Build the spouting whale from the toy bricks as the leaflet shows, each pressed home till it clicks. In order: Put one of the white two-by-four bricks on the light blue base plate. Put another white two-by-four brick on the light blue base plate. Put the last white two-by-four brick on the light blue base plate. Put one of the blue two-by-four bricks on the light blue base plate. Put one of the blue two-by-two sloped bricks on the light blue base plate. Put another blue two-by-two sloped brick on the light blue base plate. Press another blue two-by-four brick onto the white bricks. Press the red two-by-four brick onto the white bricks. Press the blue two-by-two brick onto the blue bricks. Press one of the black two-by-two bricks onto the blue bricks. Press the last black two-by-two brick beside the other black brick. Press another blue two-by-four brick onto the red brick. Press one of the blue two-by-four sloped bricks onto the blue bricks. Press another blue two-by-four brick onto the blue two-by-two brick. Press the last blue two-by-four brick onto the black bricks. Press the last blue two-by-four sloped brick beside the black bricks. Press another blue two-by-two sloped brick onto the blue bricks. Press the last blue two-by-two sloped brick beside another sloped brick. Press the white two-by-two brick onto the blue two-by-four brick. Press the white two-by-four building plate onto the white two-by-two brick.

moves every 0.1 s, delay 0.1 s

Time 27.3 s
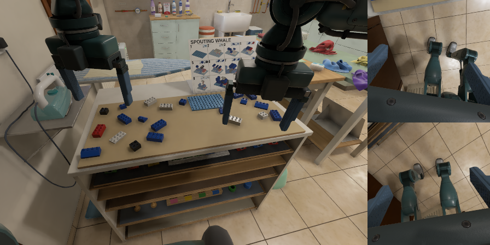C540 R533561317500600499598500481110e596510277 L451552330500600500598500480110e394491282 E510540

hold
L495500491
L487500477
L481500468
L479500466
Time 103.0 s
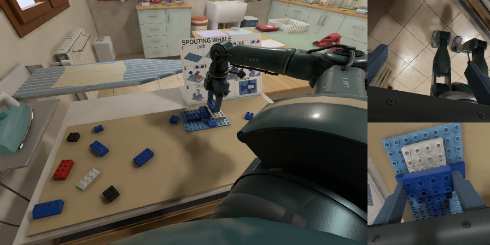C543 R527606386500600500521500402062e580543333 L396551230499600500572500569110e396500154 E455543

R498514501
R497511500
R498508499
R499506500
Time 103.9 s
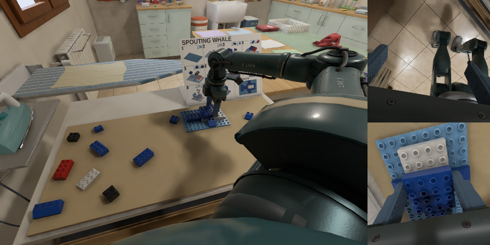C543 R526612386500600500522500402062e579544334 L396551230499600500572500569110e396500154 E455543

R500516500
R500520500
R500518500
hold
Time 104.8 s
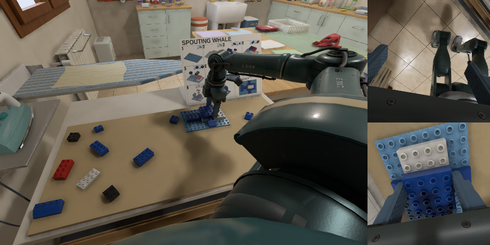C543 R526613386500600500522501402063e579544334 L396551230499600500572500569110e396500155 E455543

hold
R500497500
R500489500
R497480498
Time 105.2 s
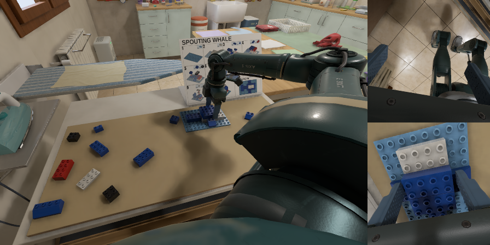C543 R526613386500600500521500402073e579544334 L396551230499600500572500569110e396500154 E455543

R483479491
R468484483500501500506
R456491478500502500500
R451496474
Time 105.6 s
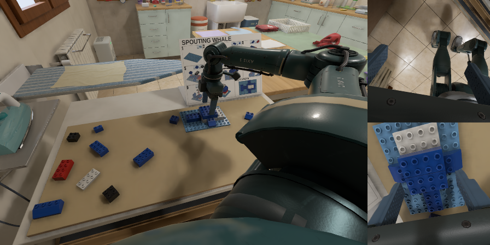C543 R519605383500600500520500402075e577543335 L396551230499600500572500569110e396500154 E455543

R449499473500502500500
R450500473500502500500
R449501473500502500500e467503516
R449500473500502500500e462501516
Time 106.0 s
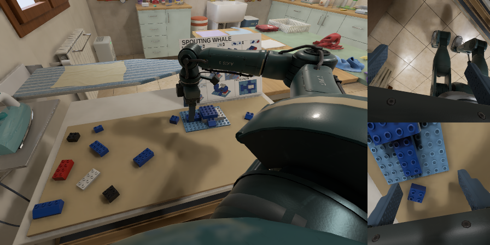C543 R498604372500600500517500402079e567545342 L396551230499600500572500569110e396500154 E455543

R449500473500502500500
R450500473500502500500
R449500473500502500500
R449500474500502500500
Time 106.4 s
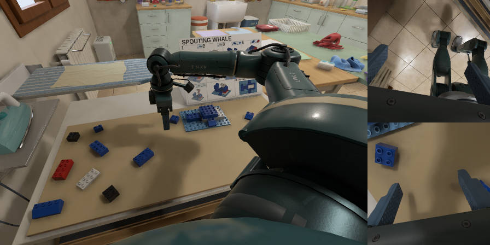C543 R477604361500600500514500401079e551546348 L396550230499600500572500569110e396500154 E455543

R449500473500502501500
R450500473500502501500
R450500473500502500500
R449500474500502500500
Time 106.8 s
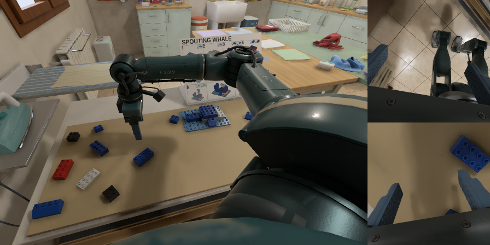C543 R455604350500600500511500401079e530548350 L396550230499600500572500569110e396500154 E455543

R449500473
R450500473500502501500
R450500473
R449499474500502501500
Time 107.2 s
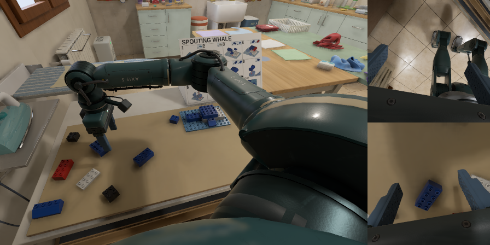C543 R434604339500600500508500400079e508549347 L396550230499600500572500569110e396500154 E455543

R449499474500502500500
R451500474500502500500
R456502476501502501500
R462505480
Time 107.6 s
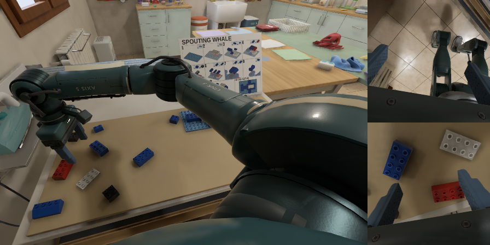C543 R413604328501600499505499400079e487549336 L396550230499600500572500569110e396500154 E455543

R473508487
R483511492
R493508497500501500500
hold
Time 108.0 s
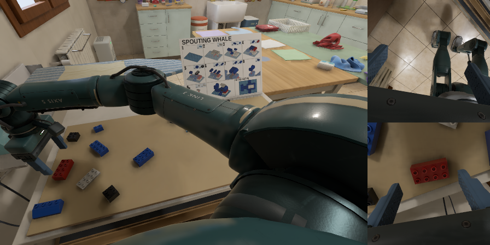C543 R401607322500600500504500400079e475550326 L396550230499600500572500569110e396500154 E455543

hold
hold
hold
R499512501500499501497
R498522501500499501497
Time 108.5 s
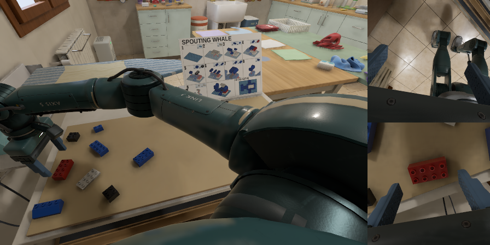C543 R400608322500600500503500400079e475550326 L396550230499600500572500569110e396500154 E455543

R499525501
R499520500500500500495
R500515500
R500510500
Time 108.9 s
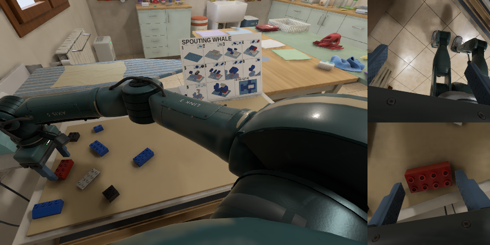C543 R400617322500600500504500400071e474554324 L396550230499600500572500569110e396500154 E455543

R500505500
hold
hold
R500500500500500500480
hold
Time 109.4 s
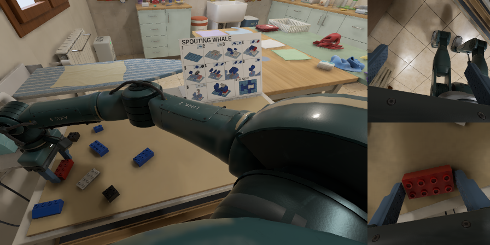C543 R399620322500600500504500400071e474556324 L396550230499600500572500569110e396500154 E455543

hold
hold
hold
hold
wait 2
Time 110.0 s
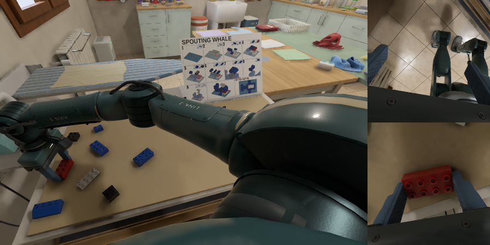C543 R399620322500600500504500400062e474556324 L396550230499600500572500569110e396500154 E455543

R500494500
R500485500
R506474502
R515467507500499500500
R528469514
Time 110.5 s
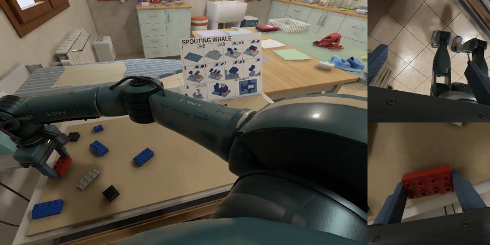C543 R400614322500600500504500400062e475553326 L396550230499600500572500569110e396500154 E455543

R540477520500498499500
R548486524499498499500
R551491526499498499500
R552495526
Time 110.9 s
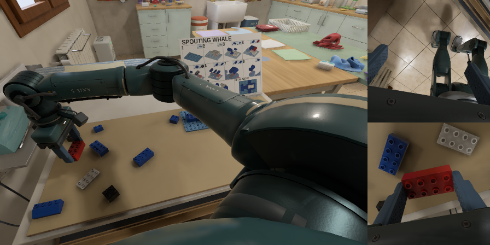C543 R415604330500600501507501400062e490548339 L396550230500600500572500569110e396500154 E455543

R552498526500498499500
R552500526
R552501527499498499500
R552501527499498500500
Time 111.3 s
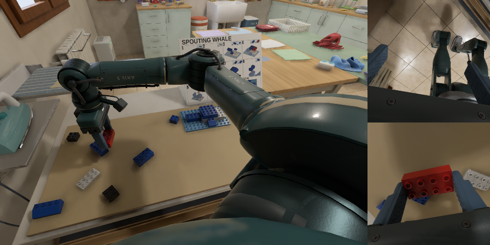C543 R437602340500600501509501400062e512548348 L396550230500600500572500569110e396500154 E455543

R551501526e552496506
R551500526500498499500e552495502
R551500526500498499500e549494499
R552501526500498500500
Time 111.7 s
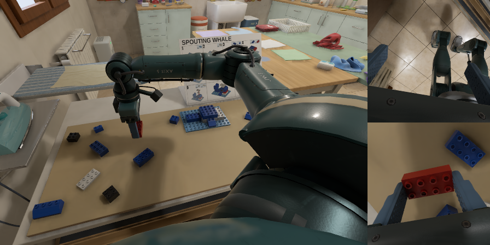C543 R459603351500600500512500401062e534548350 L396551230499600500572500569110e396500154 E455543

R552501526
R551499526500498500500
R551500526
R550501526500498499500
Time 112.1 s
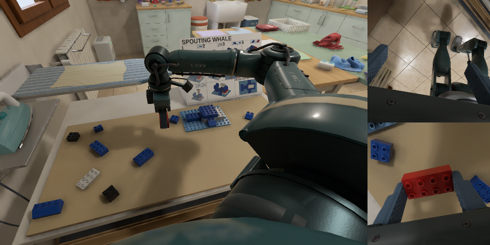C543 R481602362499600500515500401062e555545347 L396550230499600500572500569110e396500154 E455543

R551501526
R551500526500498500500
R551500526
R552500527500498500500
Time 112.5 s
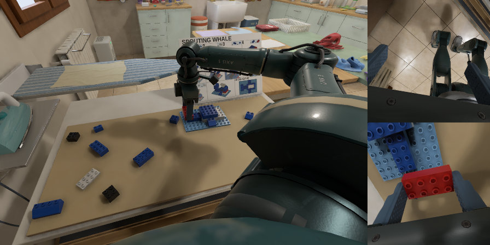C543 R502602372500600500517500401062e570544340 L396550230499600500572500569110e396500154 E455543

R551500526
R548501524500499499500
R542502521500499499500
R533504517
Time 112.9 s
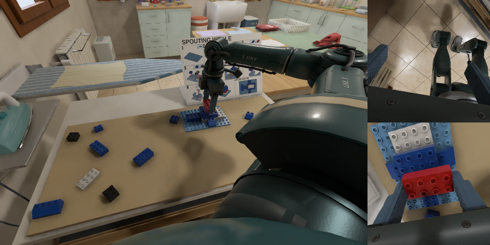C543 R524602383500600500519500402062e580543333 L396550230499600500572500569110e396500154 E455543

R523508512501499500500
R513508507
R506505503
hold
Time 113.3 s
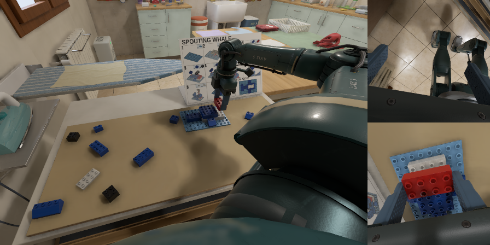C543 R534605388500600500521500402062e583542331 L396550230499600500572500569110e396500154 E455543

hold
hold
R498507500
R497514500499500500500
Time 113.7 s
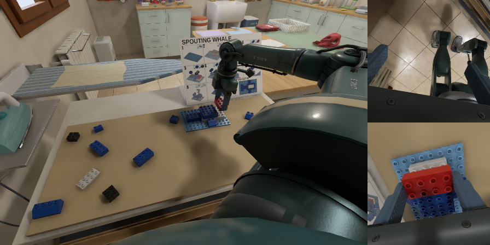C543 R535605388500600500521500402062e583542331 L396550230499600500572500569110e396500154 E455543

R497515499
R497511499
R498508499
R499506500
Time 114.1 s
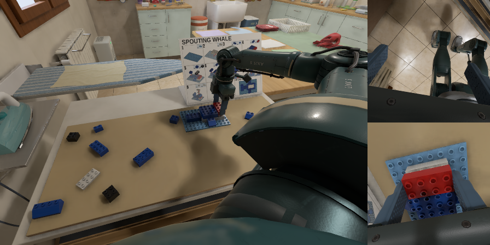C543 R534611388500600499521499402062e582543332 L396550230499600500572500569110e396500154 E455543

hold
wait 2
R499506500
R499510500
R499516500500500501500
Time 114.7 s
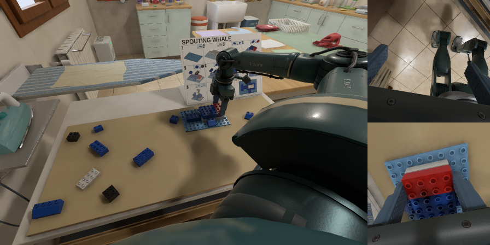C543 R534612388500600500521500402062e582543332 L396550230499600500572500569110e396500155 E455543

R499520500
R499518500
hold
hold
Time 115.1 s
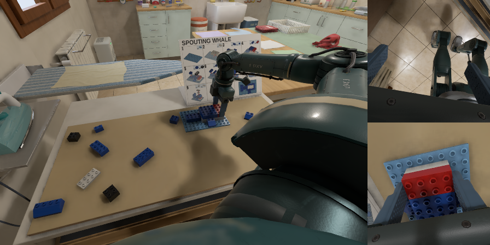C543 R534613389499600500521500402062e582544333 L396551230499600501572500569110e396500155 E455543

R499510500
R499502500499500500511
R499501500
hold
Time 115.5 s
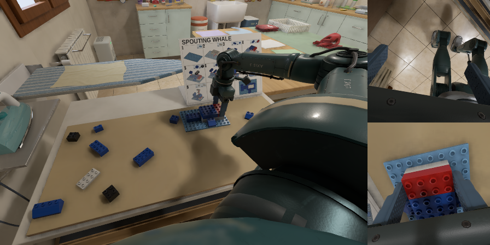C543 R533613388500600500521500402068e582543332 L396550230499600500572500569110e396500154 E455543

hold
R500497500
R500490500
R498483500501501499500
